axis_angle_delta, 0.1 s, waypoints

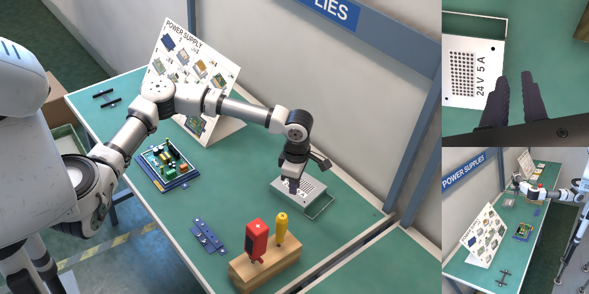R 804 -51 119, 4 -7 -100, -81 -59 1, 16. Base. Camera 211 -682 1094, 35 62 -70, 87 -49 0

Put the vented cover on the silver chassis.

position: 1.7 -1.9 -0.4; rotation: 0.21 0.06 -0.98 9.7
base: 0.0 0.0 0.0
